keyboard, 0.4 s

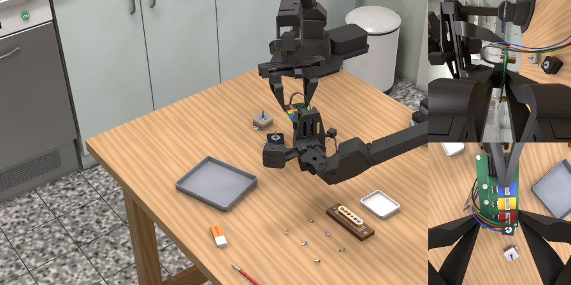R 135 926 1367, 4 96 -29, -98 -2 -21, 49. L 135 923 1316, -22 0 97, 2 100 0, 10. Camera 1907, -3 60 80, 100 5 0

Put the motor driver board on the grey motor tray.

R> x10 L> r1 z30
